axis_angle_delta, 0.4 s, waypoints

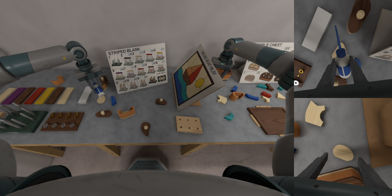R 718 -497 65, 0 0 -100, 42 91 0, 92. L 581 325 98, -1 0 -100, 61 -79 0, 37. Base. Head 0 52. Camera 132 0 580, 62 0 -79, 0 -100 0

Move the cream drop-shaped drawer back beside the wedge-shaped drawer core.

right position: 0.0 0.1 -5.2; rotation: 0.04 0.10 0.99 0.8
left position: 0.0 0.0 0.0; rotation: -0.98 0.18 -0.02 0.1; gripper: 2.7
base: 0.0 0.0 0.0
